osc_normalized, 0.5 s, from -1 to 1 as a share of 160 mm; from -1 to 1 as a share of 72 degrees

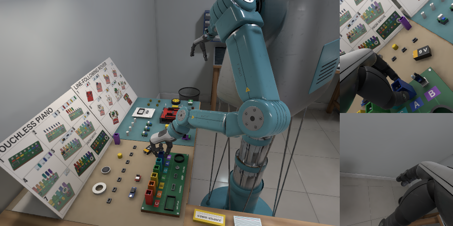R 543 -165 255, 0 0 -100, 100 0 0, 96, tips 15 -12 123, 21 106 124, 4 106 125. L 174 400 59, 1 2 -100, -72 -69 -2, 11, tips 16 -29 124, 16 -63 126, 6 -45 62. Base. Camera -376 774 668, 67 -52 -53, -62 -78 -2

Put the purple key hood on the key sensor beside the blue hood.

[0.000, 0.000, 0.000, 0.000, 0.000, 0.000, -1.00, 0.000, 0.000, 0.000, 0.000, 0.000, 0.000, 0.000, 0.000, 0.000, 0.025, 0.006, 0.247, 0.000, 0.000, 0.000, 0.59, -0.001, 0.031, 0.001, 0.000, -0.045, 0.001, 0.000, -0.001, 0.038, 0.000, 0.000, 0.000]
